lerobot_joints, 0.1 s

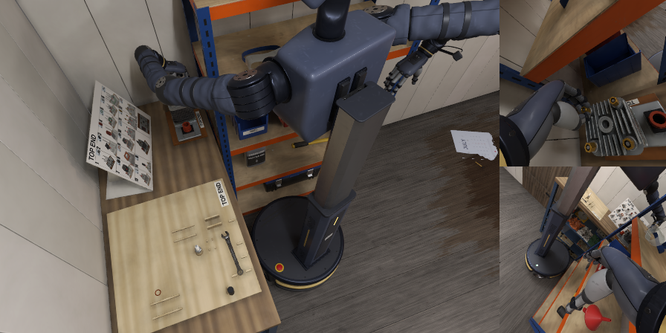R joints 72 143 -118 115 124 -70 -132, 18 -466 243, 0 0 -100, 13 99 0, 96, tips 15 -12 123, 21 106 124, 4 106 125, -13 107 122, -28 104 102. L joints 64 24 -63 36 101 -78 -91, 635 209 187, 0 0 -100, 5 100 0, 5, tips 16 -36 124, 24 -57 125, 6 -55 123, -11 -43 56, -22 -42 51. Torso joints 931. Base. Camera -420 559 1135, 47 -30 -83, -58 -81 -4
{"right_j1.pos": 71.9, "right_j2.pos": 142.9, "right_j3.pos": -117.7, "right_j4.pos": 115.5, "right_j5.pos": 123.6, "right_j6.pos": -69.7, "right_j7.pos": -131.8, "right_grip.pos": 100, "right_thumb_x.pos": 15.0, "right_thumb_y.pos": -12.0, "right_thumb_z.pos": 123.1, "right_index_x.pos": 21.1, "right_index_y.pos": 105.7, "right_index_z.pos": 124.2, "right_middle_x.pos": 4.0, "right_middle_y.pos": 106.2, "right_middle_z.pos": 125.3, "right_ring_x.pos": -12.5, "right_ring_y.pos": 106.7, "right_ring_z.pos": 121.6, "right_little_x.pos": -28.1, "right_little_y.pos": 104.4, "right_little_z.pos": 102.2, "left_j1.pos": 64.0, "left_j2.pos": 23.9, "left_j3.pos": -62.6, "left_j4.pos": 36.5, "left_j5.pos": 100.7, "left_j6.pos": -78.3, "left_j7.pos": -91.2, "left_grip.pos": 5, "left_thumb_x.pos": 15.7, "left_thumb_y.pos": -36.2, "left_thumb_z.pos": 123.9, "left_index_x.pos": 24.0, "left_index_y.pos": -56.5, "left_index_z.pos": 125.3, "left_middle_x.pos": 6.2, "left_middle_y.pos": -54.8, "left_middle_z.pos": 123.5, "left_ring_x.pos": -10.5, "left_ring_y.pos": -42.6, "left_ring_z.pos": 55.8, "left_little_x.pos": -21.9, "left_little_y.pos": -41.5, "left_little_z.pos": 51.0, "t1.pos": 931.1, "forward.pos": 0.0, "left.pos": 0.0, "turn_left.pos": 0.0}

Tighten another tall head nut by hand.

{"right_j1.pos": 71.9, "right_j2.pos": 142.9, "right_j3.pos": -117.7, "right_j4.pos": 115.5, "right_j5.pos": 123.6, "right_j6.pos": -69.7, "right_j7.pos": -131.8, "right_grip.pos": 100, "right_thumb_x.pos": 14.9, "right_thumb_y.pos": -11.9, "right_thumb_z.pos": 123.1, "right_index_x.pos": 21.1, "right_index_y.pos": 105.6, "right_index_z.pos": 124.3, "right_middle_x.pos": 3.9, "right_middle_y.pos": 106.2, "right_middle_z.pos": 125.3, "right_ring_x.pos": -12.6, "right_ring_y.pos": 106.7, "right_ring_z.pos": 121.6, "right_little_x.pos": -28.1, "right_little_y.pos": 104.4, "right_little_z.pos": 102.2, "left_j1.pos": 64.0, "left_j2.pos": 23.9, "left_j3.pos": -62.7, "left_j4.pos": 36.7, "left_j5.pos": 100.6, "left_j6.pos": -78.3, "left_j7.pos": -91.0, "left_grip.pos": 6, "left_thumb_x.pos": 15.8, "left_thumb_y.pos": -35.5, "left_thumb_z.pos": 123.8, "left_index_x.pos": 24.0, "left_index_y.pos": -57.5, "left_index_z.pos": 125.3, "left_middle_x.pos": 6.2, "left_middle_y.pos": -56.8, "left_middle_z.pos": 123.5, "left_ring_x.pos": -10.8, "left_ring_y.pos": -42.9, "left_ring_z.pos": 55.4, "left_little_x.pos": -21.4, "left_little_y.pos": -41.5, "left_little_z.pos": 51.0, "t1.pos": 931.1, "forward.pos": 0.2, "left.pos": 0.0, "turn_left.pos": 0.0}
